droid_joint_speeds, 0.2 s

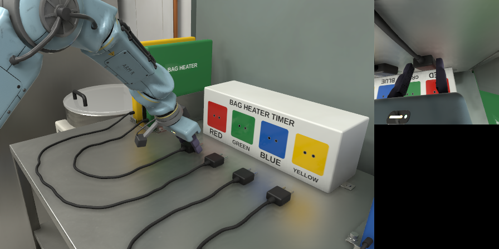R joints -15 40 10 89 -45 33 41, 679 205 18, 49 0 -87, 0 100 -1, 47. Torso joints 436. Camera 228 -356 371, 58 71 -39, 77 -63 1

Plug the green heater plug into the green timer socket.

[0.02, 0.01, 0.01, 0.00, 0.01, -0.01, -0.02, 0.85, 0.000]
